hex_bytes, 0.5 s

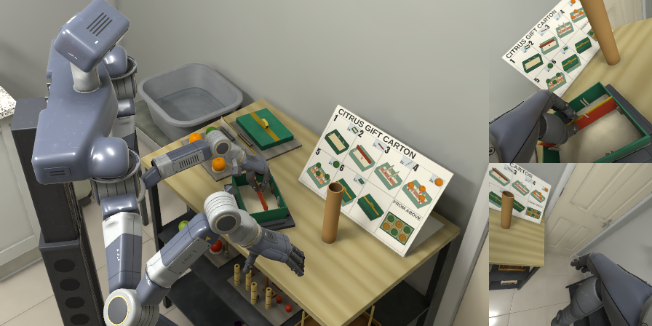R 69 1094 913, 0 100 0, 99 0 15, 96, tips 15 -12 123, 21 106 124, 4 106 125, -13 107 122, -28 104 102. L 54 1358 1465, 8 100 0, -96 8 -28, 0, tips 15 -40 124, 24 -53 126, 7 -53 124, -10 -42 56, -22 -42 51. Base. Camera 2335, 0 65 76, 100 0 0

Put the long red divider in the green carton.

800800800800800800000800800800800800800800800800800800800800800800807814860818800800FFF81477A7C07ED8477DA7F18477DA8067ED7F8800800800800800800
